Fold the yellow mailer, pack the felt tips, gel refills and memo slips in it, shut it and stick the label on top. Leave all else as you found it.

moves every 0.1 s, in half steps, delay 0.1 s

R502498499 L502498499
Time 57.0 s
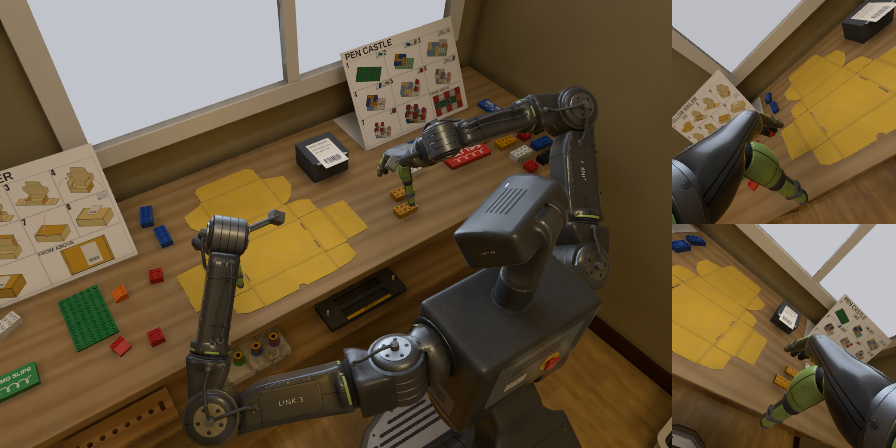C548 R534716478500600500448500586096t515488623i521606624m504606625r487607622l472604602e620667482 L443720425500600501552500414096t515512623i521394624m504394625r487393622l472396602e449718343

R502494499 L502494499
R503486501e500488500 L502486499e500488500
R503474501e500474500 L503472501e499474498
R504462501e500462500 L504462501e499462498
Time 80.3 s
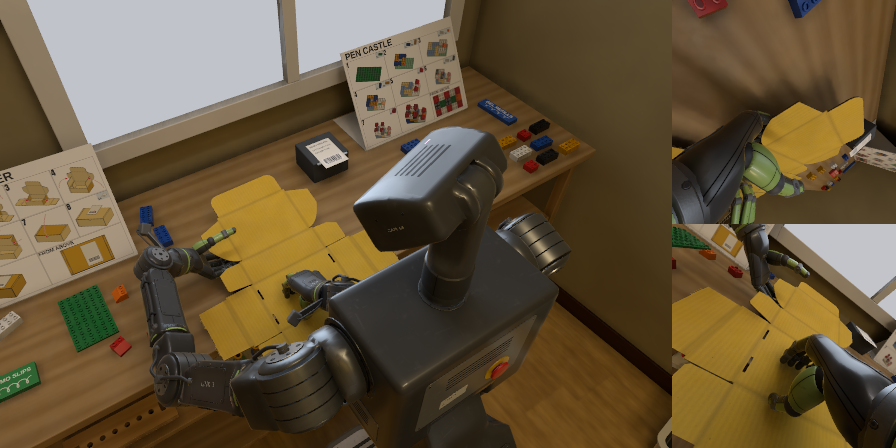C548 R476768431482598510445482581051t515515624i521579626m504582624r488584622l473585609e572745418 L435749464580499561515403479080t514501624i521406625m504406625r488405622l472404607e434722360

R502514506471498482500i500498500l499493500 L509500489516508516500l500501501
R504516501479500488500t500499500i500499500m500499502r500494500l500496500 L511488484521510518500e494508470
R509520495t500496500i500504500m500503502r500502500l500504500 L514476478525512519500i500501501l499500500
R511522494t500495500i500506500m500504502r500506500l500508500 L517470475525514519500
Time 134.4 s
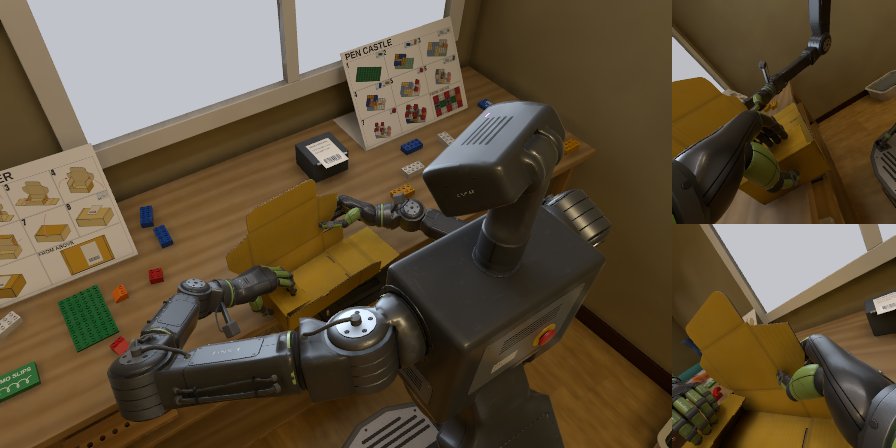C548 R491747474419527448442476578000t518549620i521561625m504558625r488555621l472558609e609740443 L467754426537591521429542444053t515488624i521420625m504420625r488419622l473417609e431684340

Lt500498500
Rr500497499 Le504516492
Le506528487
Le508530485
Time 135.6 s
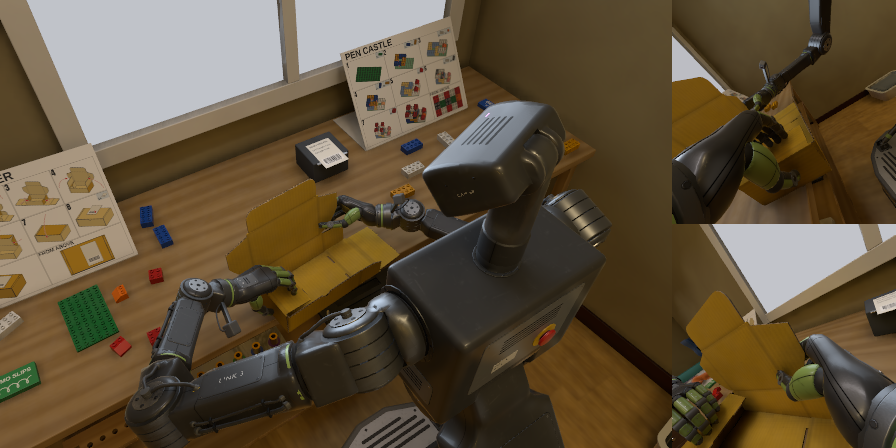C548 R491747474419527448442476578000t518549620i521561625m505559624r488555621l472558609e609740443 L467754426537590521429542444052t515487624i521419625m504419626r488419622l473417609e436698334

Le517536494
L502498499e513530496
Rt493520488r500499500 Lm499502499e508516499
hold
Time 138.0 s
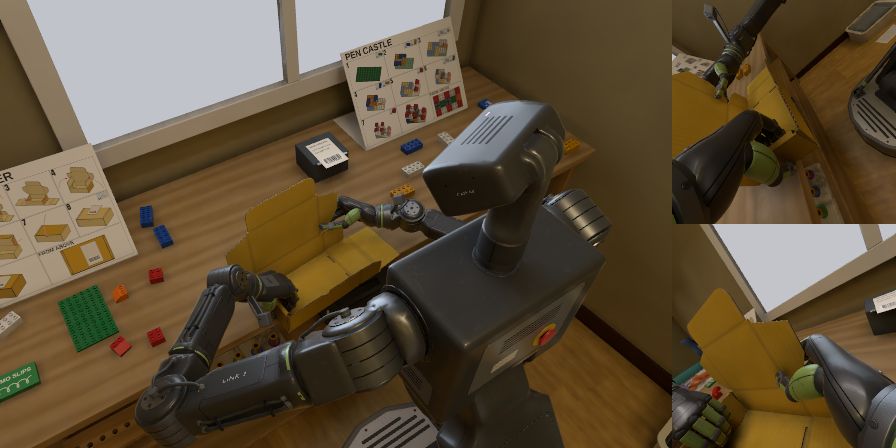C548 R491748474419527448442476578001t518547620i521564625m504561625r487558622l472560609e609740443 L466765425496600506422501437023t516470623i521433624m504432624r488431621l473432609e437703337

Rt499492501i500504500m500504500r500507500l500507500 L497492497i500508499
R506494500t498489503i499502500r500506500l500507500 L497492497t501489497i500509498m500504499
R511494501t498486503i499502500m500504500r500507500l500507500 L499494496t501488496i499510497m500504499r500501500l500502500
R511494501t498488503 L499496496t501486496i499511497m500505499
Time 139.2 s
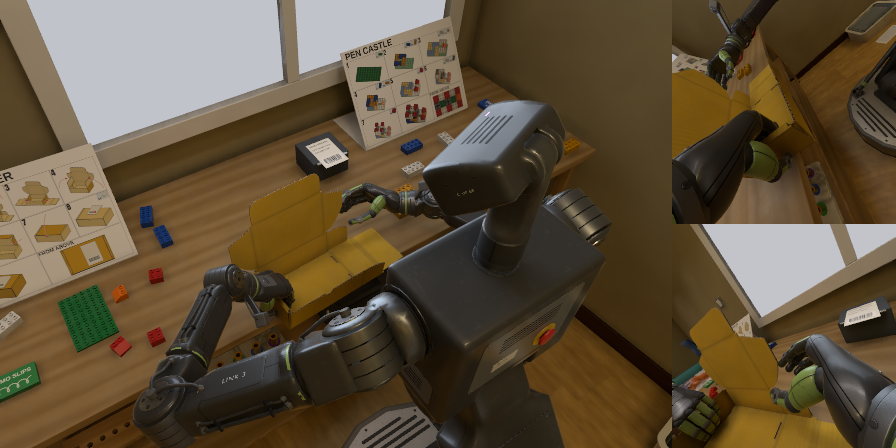C548 R508745484419527448442477578035t515522624i521572626m504571625r487572622l473574609e618738444 L465763425496600506422501437005t515460621i521441624m504439623r488435621l473438609e437702336

R515496508 Lt502482493i500514495m500506498r500502500l500502500
L502498499t503481492i499515495m500507498r500502500l500503500
Lt503479491i499516494m500508497r500502500l500503499
Lt503477489i499517493r500503499
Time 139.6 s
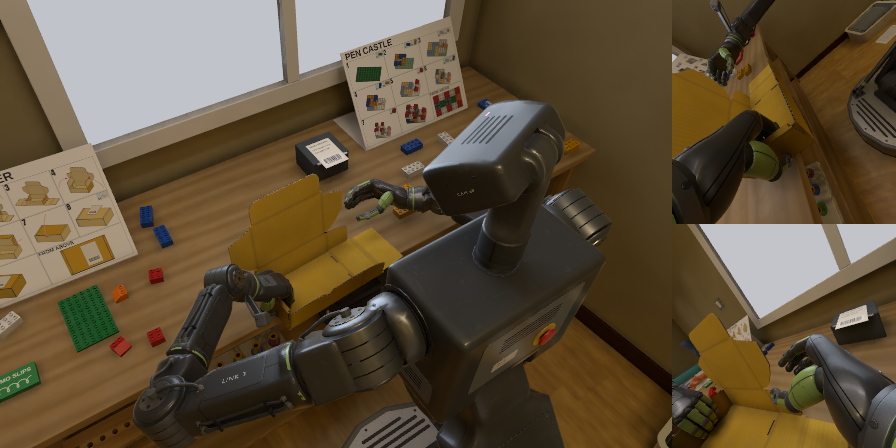C548 R511745487419527448442477578035t515522624i521572626m504572625r487572622l473574609e621737444 L465764425496600506422501437004t515460622i521441624m504440624r488437621l472439610e437702336

Lt503475489i499517493m501508497l501503499
L502496499t503474488i499518493m501509497r500502500l501501500
L504496499t503473487i499519492m501509496
Lt503472486i499521491m500511495r500502500l500501500
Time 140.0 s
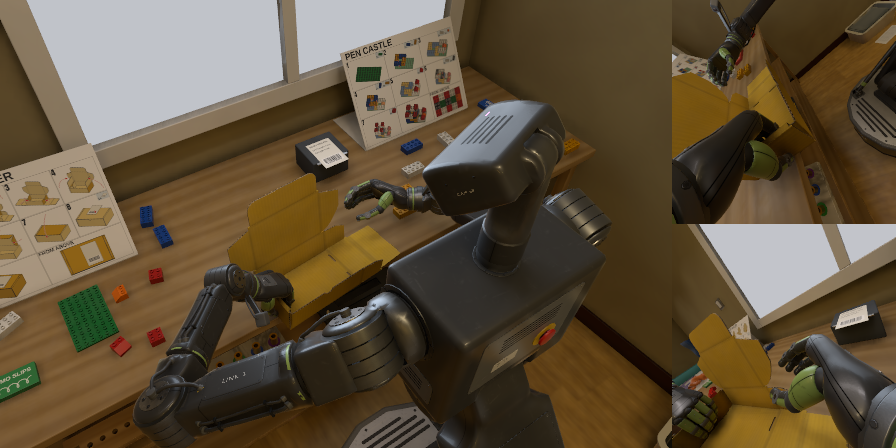C548 R511745487419527448442477578035t515522624i521572626m504572625r487572622l473574609e621737444 L465763425496600505422501437004t516460622i521441625m504441625r488439621l473440609e437702336

Lt503471485i498522490r500503499
Lt504470484m501512495
Lt505469484i500523490l500502500
L499498498501504502500
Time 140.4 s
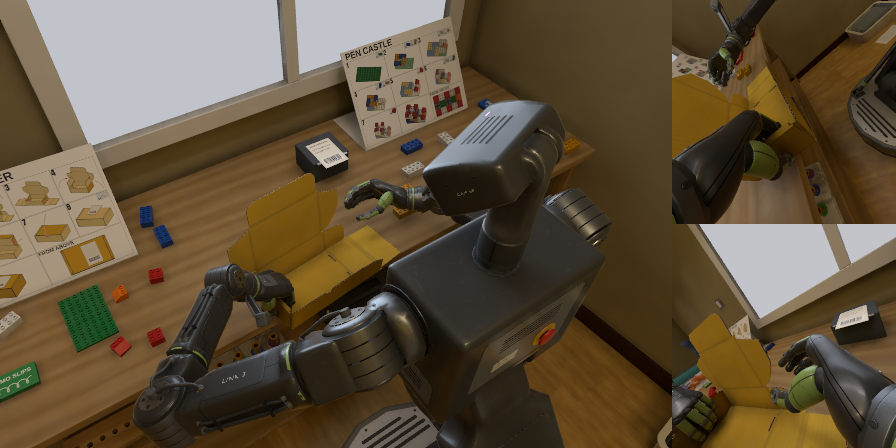C548 R511745487419527448442477578035t515522624i521572626m504572625r487572622l473574609e621737444 L465763425496600506422501437003t517460623i526443625m504442624r488441620l473441609e437702336

L494498502501512502500t501467482i494521490
L492498507500516500500l501503499
L491498509500518500500
L494496506500514500500
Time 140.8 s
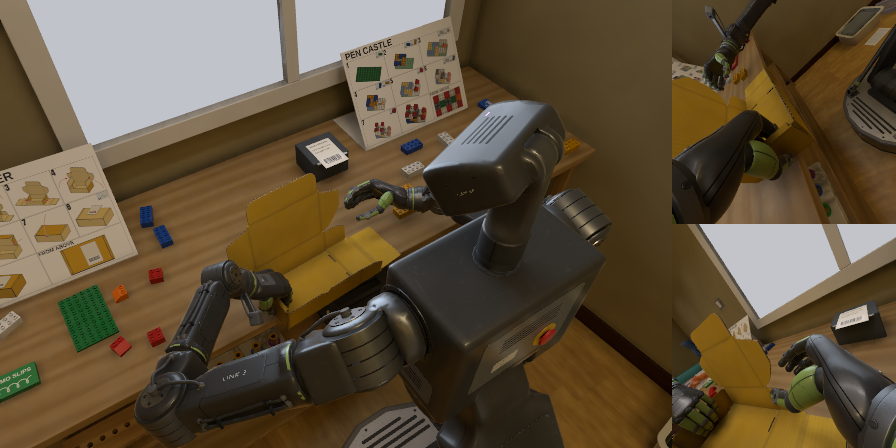C548 R511745487419527448442477578035t515522624i521572626m504572625r487572622l473574609e621737444 L464763426496600506417500444003t515460623i518442625m505442625r488442620l473443609e437703338

Lt504469483r500502500l500501500
hold
hold
R502498499 L502498499
R503498503 L503498503 B499501500
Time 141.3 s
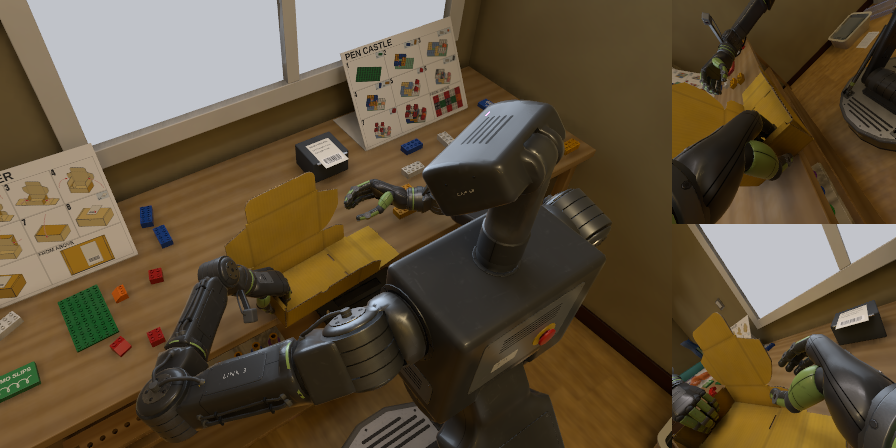C548 R511745487419527448442477578035t515522624i521572626m504572625r487572622l473574609e621737444 L463763426497600506415500448003t515460623i518442625m505443625r488443620l473444609e437703340

R504498505 L506498504 B499503500
R506498506 L508498506e497496509 B498505500
R509498509 L509498509 B498506500
R510498511 L510498511 B497508500
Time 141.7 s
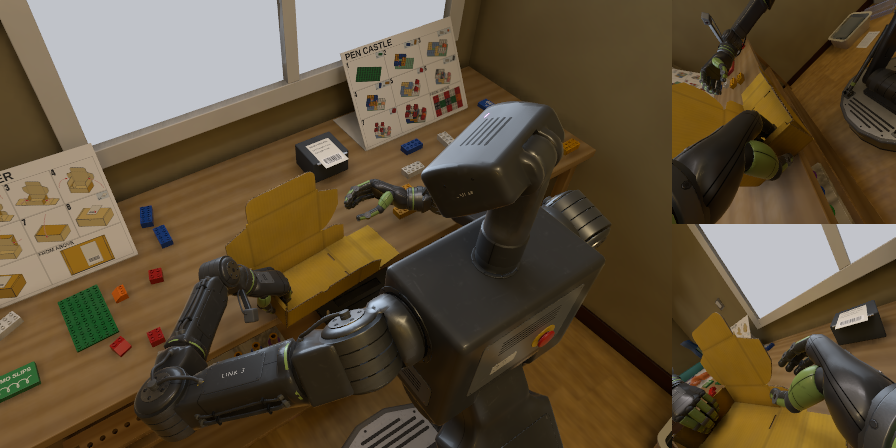C548 R511745487419527448442477578035t515522624i521572626m504572625r487572622l473574609e620737443 L464763426497600506415500448003t515460623i517442625m505443625r488443620l473444609e436703340

R511496515 L511498515t503469484i502523489m500511494r500502500l500501500 B496509500
R514498516 L512498517 B496510500
R516498518 L515498518 B496511500
R517498520 L517498520i499522489r500503499l500501500 B495513500
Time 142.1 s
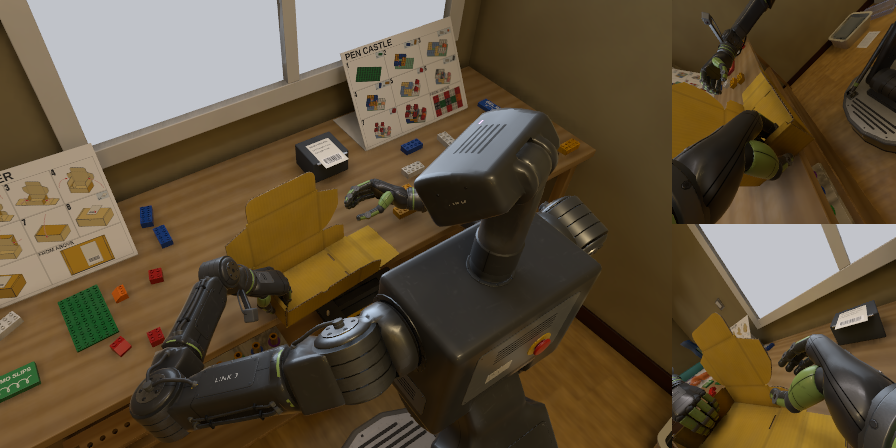C548 R511745487419527448442477578035t515522624i521572626m504572625r487572622l473574609e618737441 L464763427497600506415500448003t516460623i521442625m504443624r488444621l473445609e434704340

R516498522 L518498522 B494514500
R518498523e503490514 L518496523 B494514500
R518496523 L518496523 B494514500
R520496527 L519498525 B494515500
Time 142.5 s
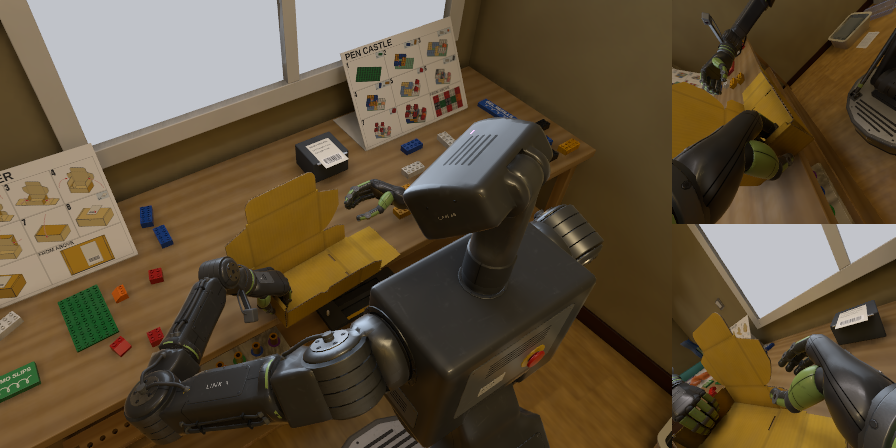C548 R511745487419527448442477578035t515522624i521572626m504572625r487572622l473574609e615735438 L464763426497600506415500448003t516460623i521442625m504443624r487444621l473445609e432706340

R522498527 L522498527 B494516500
R521498525 L520498527 B494516500
R518498523 L519498525 B494515500
R519498525 L519498525t501469484i499522490m501511494r501503499l500499500 B494515501
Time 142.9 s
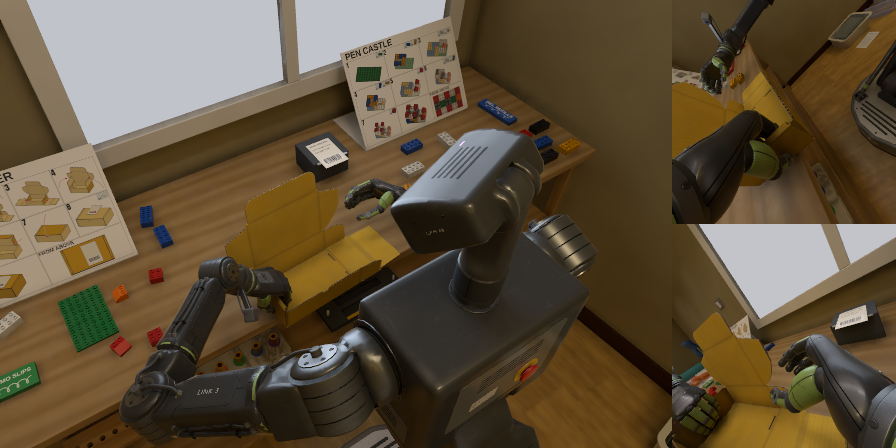C548 R511745487419527448442477578035t515522624i521572626m504572625r487572622l473574609e610734435 L464763427497600506415500448003t516460623i521442625m504443624r487444621l473445609e429708341

R519498525 L521496525 B494515501
R518496523 L518496523 B495514500
R518496522 L518498522t501470484l500501500 B495513500
R518498522 L517498520 B495513500
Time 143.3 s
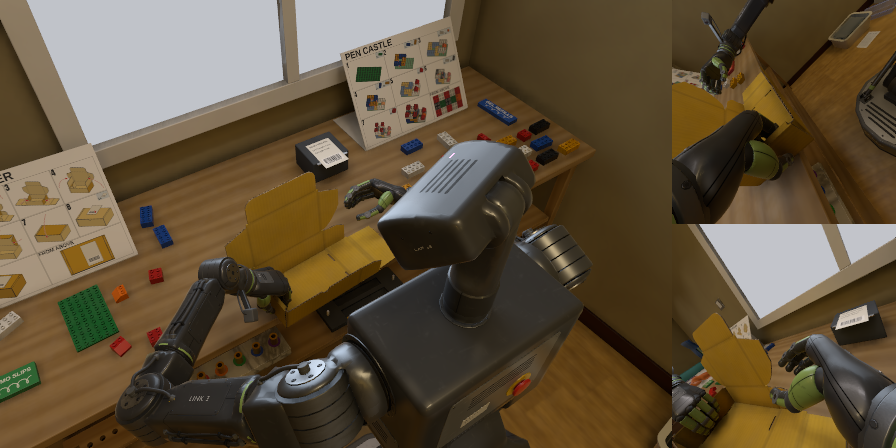C548 R511745487419527448442477578035t515522624i521572626m504572625r487572622l473574609e605732432 L463763426497600506415500448003t516460623i521442625m505443624r488444621l473444609e427709341

R515498518 L516498518 B495512500
R513498515 L512498517 B496510500
R511498513 L511498515 B496509500
R511498513 L511496513 B497508500
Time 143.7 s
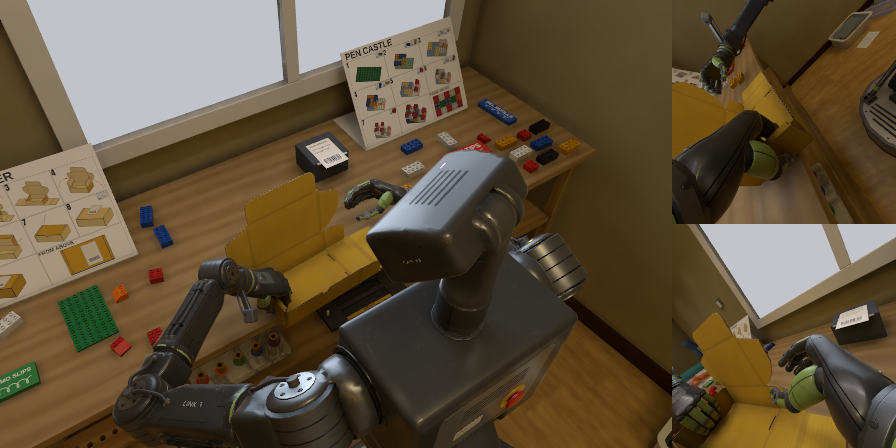C548 R511745487419527448442477578035t515522624i521572626m504572625r487572622l473574609e601731429 L464763426497600506415500448003t516460623i521442625m505443624r488444621l473445609e426710341

R509498509 L509498509 B498507500
R506498506 L506498506 B498505500
R504498505 L504498505 B498503500
hold
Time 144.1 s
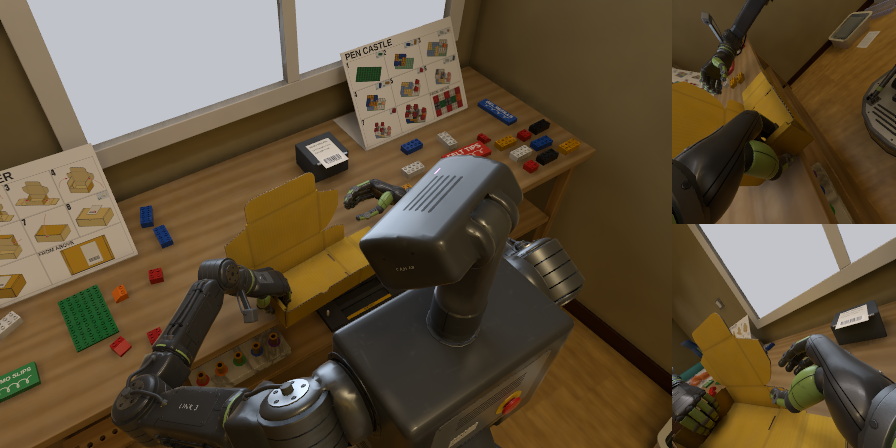C548 R511745487419527448442477578035t515522624i521572626m504572625r487572622l473574609e599730428 L463763426497600506415500448003t516460623i521442625m505443624r488444621l473445609e425710341

Lt500470485m500511493r500504498
R502498499
hold
hold
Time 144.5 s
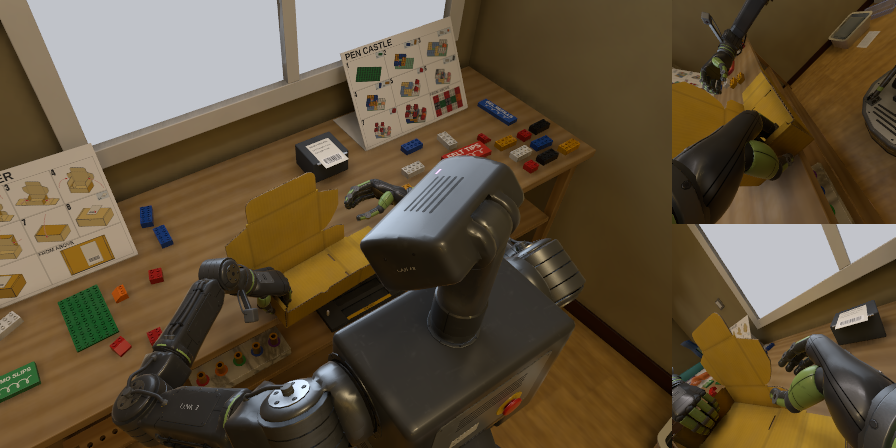C548 R511745487419527448442477578035t515522624i521572626m504572625r487572622l473574609e598730428 L464763426497600506415500448003t516461623i521442625m504443624r488445620l473445609e425710341

hold
L499502498
L499508498t499473487i499519491m500510494r501503499
L502506499500498500500t498480492i499515494m500508496r501502499l500499500
L504500501500496500500t498486495i500510496m500506497r500501500
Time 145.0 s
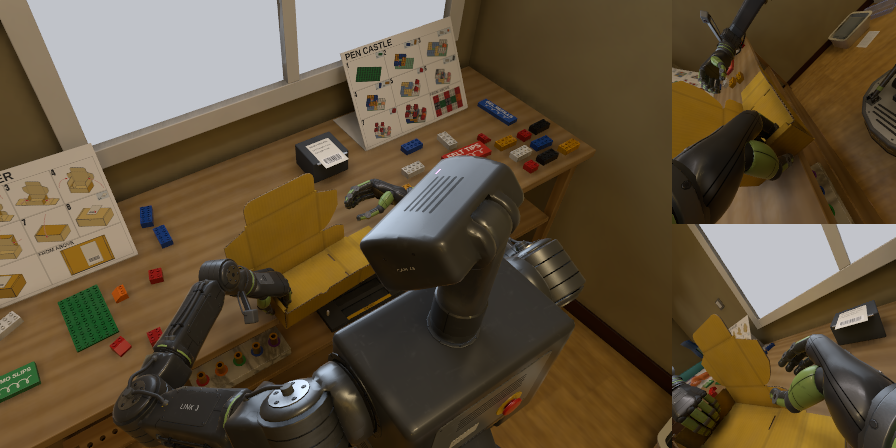C548 R511745487419527448442477578035t515522624i521572626m504572625r487572622l473574609e599730428 L464765426497600506415500448003t515461623i521442625m504443623r488445620l473445609e425711341

L504496501500494500500t500495498i500503499m501502499l499500500
L504496501500494500500t501500500i500499500m501499500r499499500l500499500
L504496501502494499500t500502500i500497500m501497500r500498500l500498500
L504496501502494499500t500500499i500499500m500499500l500499500
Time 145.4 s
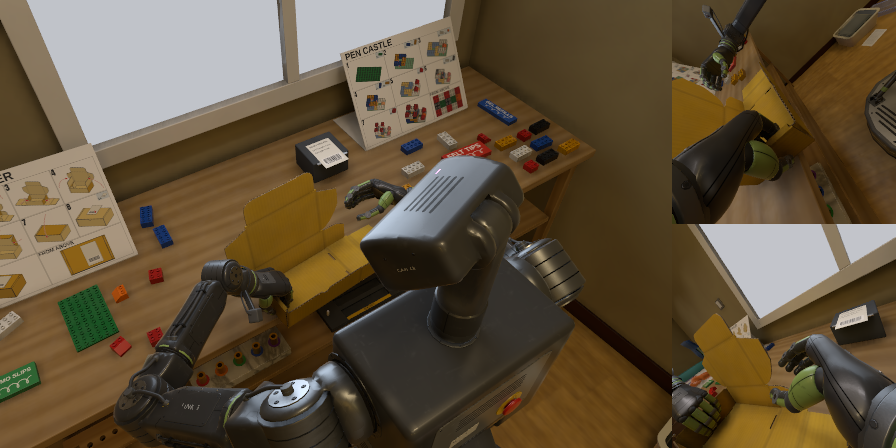C548 R511745487419527448442477578035t515522624i521572626m504572625r487572622l473574609e599730428 L465764427497600505417500444007t516463624i521441625m504442624r487443621l473444609e426711341

L502496499500494500500t500502499i500498500m500498500r500497500l500497500
L503496501500494500500t500506500i500495500m500495500r500494500l500493500
L504498501500494500500t500508501m500494501r500494500l500493500
L504492501500494500500t500508501i500495500m500494501r500493501l500492500
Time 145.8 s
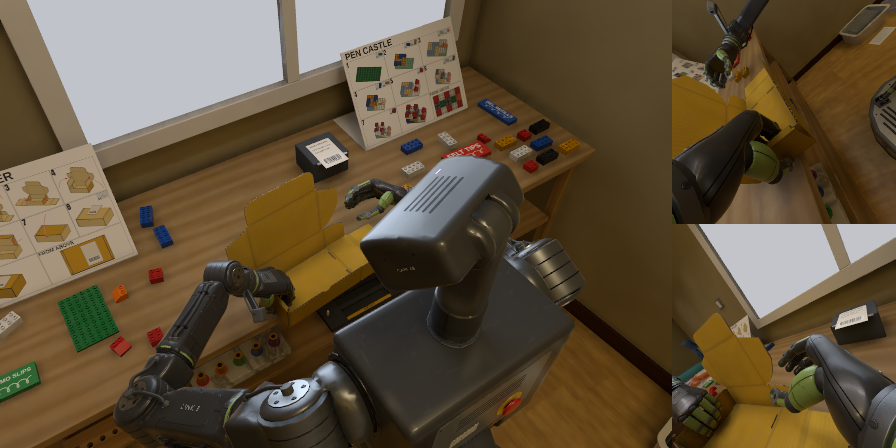C548 R511745487419527448442477578035t515522624i521572626m504572625r487572622l473574609e599730428 L465764428497600505420501440015t516467623i521437625m504438624r487438621l473439609e426711341

L502468499l500493500
L499440498t499504500i500496500m500496500r500495501l500492500
L499426498m500497500
L495428497t500503500i500497500m500497500r500497500
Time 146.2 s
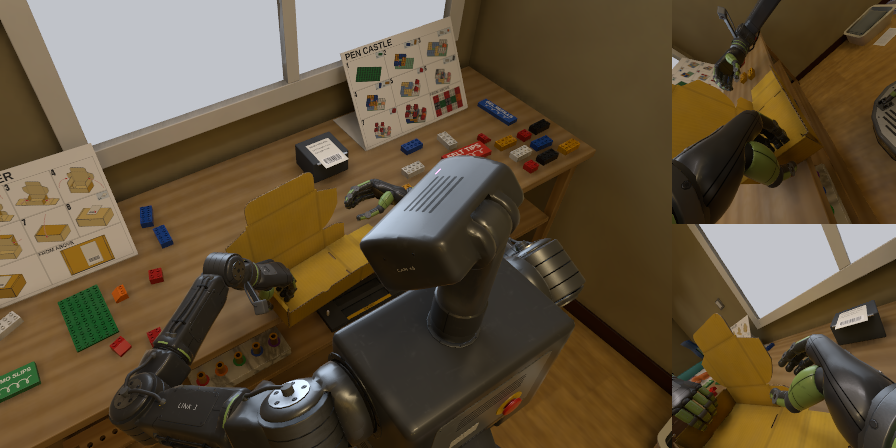C548 R511745487419527448442477578035t515522624i521572626m504572625r487572622l473574609e599730428 L466756428496600505421500439027t515474624i521432625m504432625r487432622l473429609e424709341

L477442493494500496500r500498500
L461462490489500491500
L470490493
L489510497
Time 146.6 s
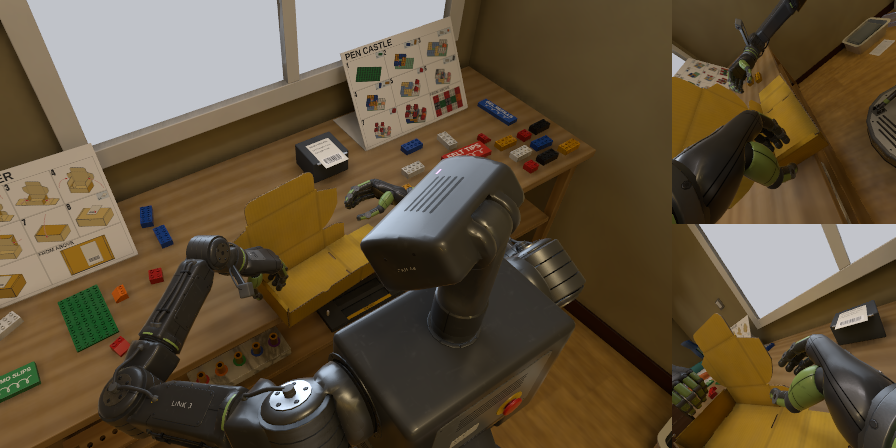C548 R511745487419527448442477578035t515522624i521572626m504572625r487572622l473574609e599730428 L460745427500600501421501439032t515476624i521430625m504430625r487430622l473428609e422704341

L499518498498500501500
L501518497
L501518497
L501516497
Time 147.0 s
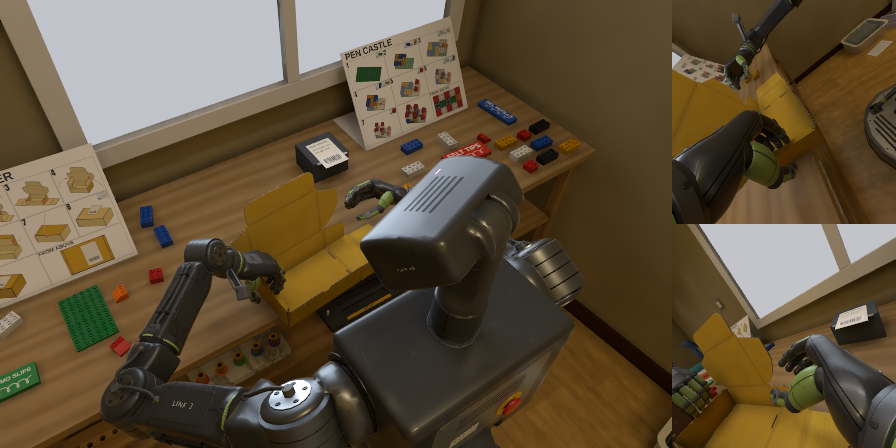C548 R511745487419527448442477578035t515522624i521572626m504572625r487572622l473574609e599730428 L460749427500600500421500439032t515476624i521430625m504430625r487429622l473428609e422705341

L499514496m500499501
hold
Lm499497502
Lm499497503
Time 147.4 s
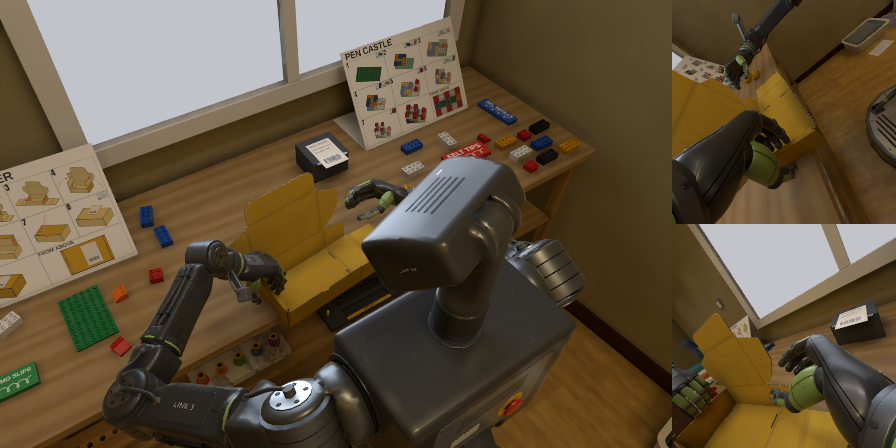C548 R512745487419527448442477578035t515522624i521572626m504572625r487572622l473574609e598730428 L460750427501600501421501439031t515477624i521430625m504432623r487429622l473428609e422706341

L498506494
L498482494m499496504
L502460499498498501500t500507500i501493500m500488503r500493500l500493500
L526458521502498499500t500511500i500489500m500487500r500489500l500491500e503484527
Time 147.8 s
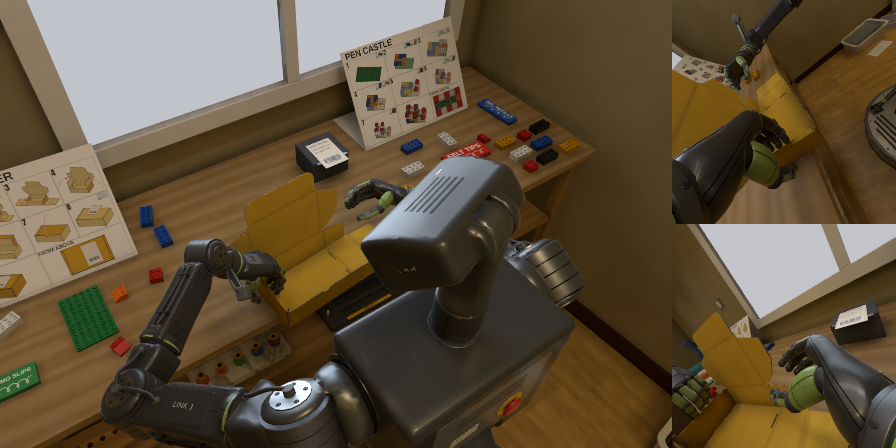C548 R511745487419527448442477578035t515522624i521572626m504572625r487572622l473574609e598730428 L460748426500600500421500439033t515477624i521429625m503428627r487429622l473427609e422705341

L552476542506498498500m501492498l500492500e515494546
L563496551506498500500l500494500
L561512549507498502500
L548534543507500502500
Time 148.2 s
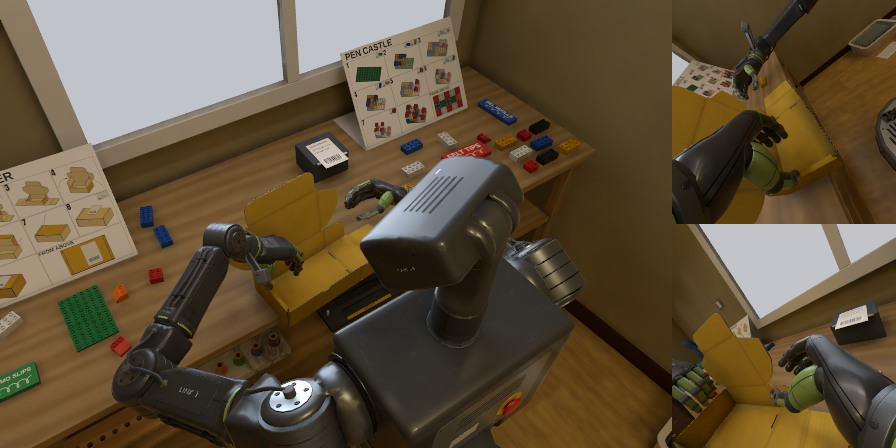C548 R511745487419527448442477578035t515522624i521572626m504572625r487572622l473574609e599730428 L470744436501600503422502437054t515487624i521419625m504418625r487419622l473417609e425704349

L533558535505502503500
L520572529503502503500
L510574524504502505500
L504560511
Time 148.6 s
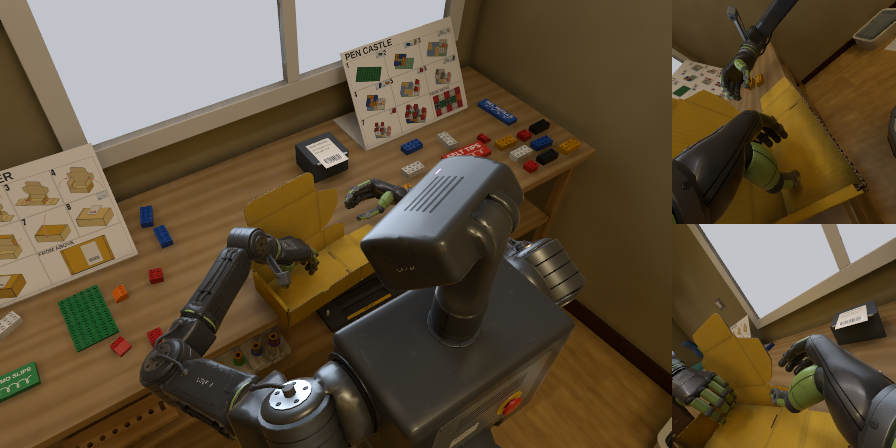C548 R511745487419527448442477578035t515522624i521572626m504572625r487572622l473574609e599730428 L477757444499600506421502438054t515487624i521419625m504418625r487419622l473416609e432709356

L501540502
L499530498
L501526496
L501516496
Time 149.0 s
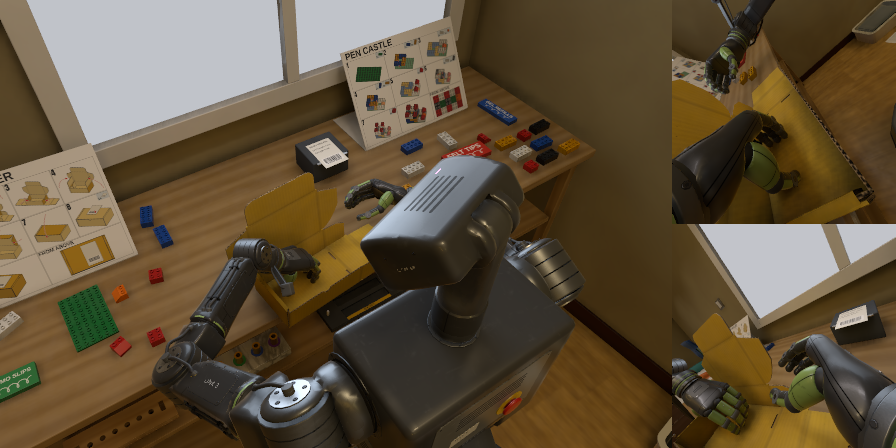C548 R511745487419527448442477578035t515522624i521572626m504572625r487572622l473574609e599730428 L477766445497600507421502439055t515488624i521419625m504418625r487419622l473416609e436713357

hold
Lt500499501
hold
hold
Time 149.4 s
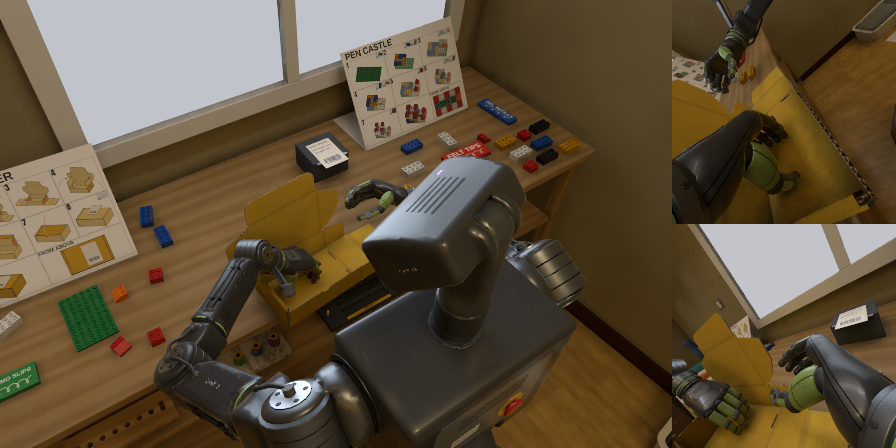C548 R511745487419527448442477578035t515522624i521572626m504572625r487572622l473574609e598730428 L477766445497600507421502439055t515488624i521419625m504418625r487419622l473416609e436714358

L498510494
L498508494
L501508489501506497500
L505508484501512497500t500499500
L509508478499514498500
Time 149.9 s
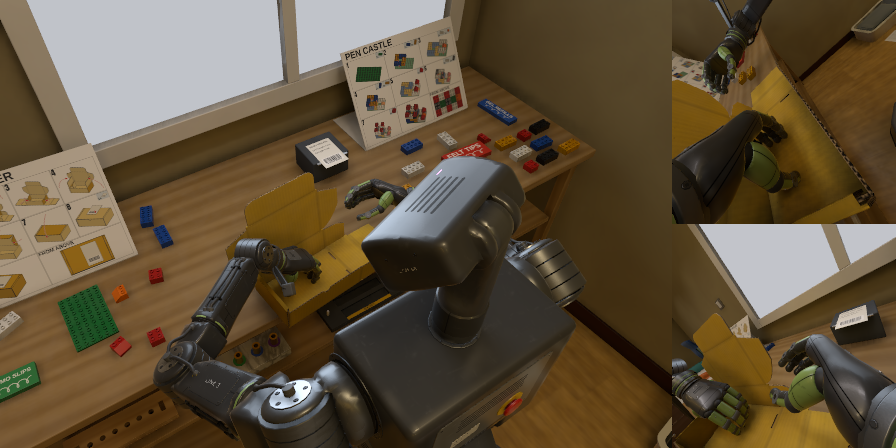C548 R511745487419527448442477578035t515522624i521572626m504572625r487572622l473574609e598730428 L478766445497600507420501440055t514488624i521419625m504418625r487419622l473416609e436714358

L509508478499512498500t503499500
L507512483
L504516488t507500501
Lt509499501
